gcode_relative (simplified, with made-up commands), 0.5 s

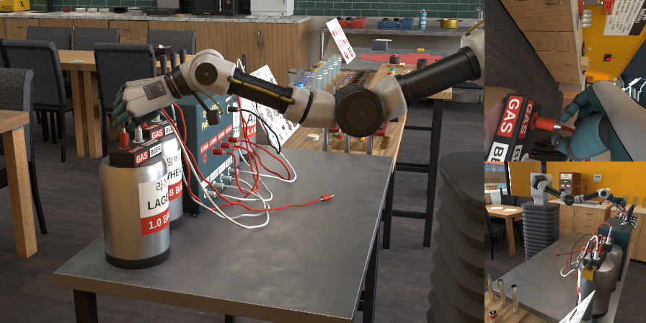R 802 -173 312, 63 -44 -64, 64 76 10, 9, tips 16 29 125, 16 64 125, 6 43 74, -10 40 66, -21 39 59. Base. Camera 440 1071 630, 8 -95 -30, -100 -9 0

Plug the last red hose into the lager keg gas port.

G91 G1 X0.0 Y0.0 Z0.0 A0.0 B0.0 C0.0 S0.4
M100 (thumb) -0.6 10.1 0.1
M100 (index) 0.2 -8.8 0.2
